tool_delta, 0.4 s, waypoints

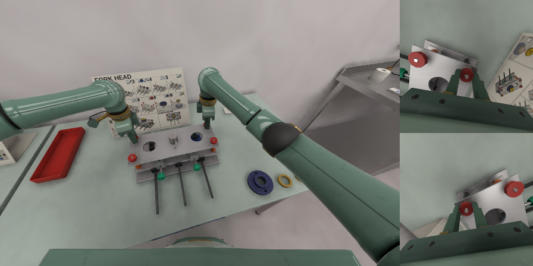R 32 433 436, 0 100 0, 2 0 -100, 29. L -276 433 355, 0 100 0, -39 0 92, 28. Base. Head 0 49. Camera 553, 0 75 66, 100 0 0

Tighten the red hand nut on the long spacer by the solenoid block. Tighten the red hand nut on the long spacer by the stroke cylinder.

R499500501499500595472 L501500501500500597473 B500500500
